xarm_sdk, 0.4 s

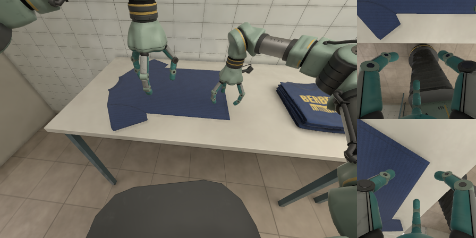R 592 -264 111, 0 0 -100, -98 22 0, 90, tips 0 -58 147, 44 25 147, -44 25 147. L 486 26 280, 0 0 -100, 30 -95 0, 91, tips 0 58 147, 44 -25 147, -44 -25 147. Base. Head -6 46. Camera 107 -10 502, 69 -7 -72, -10 -99 0
right.set_servo_cartesian([591.9, -264.2, 111.3, 179.8, 0.1, -102.8])
right.set_gripper_position(541)
right.move_thumb(0.0, -58.2, 146.7)
right.move_index(44.0, 25.2, 146.8)
right.move_middle(-44.0, 25.2, 146.8)
left.set_servo_cartesian([486.1, 26.5, 280.1, -179.9, 0.3, 17.6])
left.set_gripper_position(542)
left.move_thumb(0.0, 58.5, 147.0)
left.move_index(43.9, -25.3, 146.9)
left.move_middle(-43.9, -25.3, 146.9)
base.move(0.0, 0.0, 0.0)
head.move(-5.8, 45.7)

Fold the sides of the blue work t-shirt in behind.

right.set_servo_cartesian([591.5, -264.3, 101.1, 179.8, 0.1, -102.8])
right.set_gripper_position(388)
right.move_thumb(0.0, -45.0, 146.7)
right.move_index(32.9, 19.7, 146.8)
right.move_middle(-32.9, 19.7, 146.8)
left.set_servo_cartesian([513.9, 85.4, 239.4, -179.9, 0.3, 32.2])
left.set_gripper_position(388)
left.move_thumb(0.0, 45.2, 147.0)
left.move_index(33.2, -18.9, 147.0)
left.move_middle(-33.2, -18.9, 147.0)
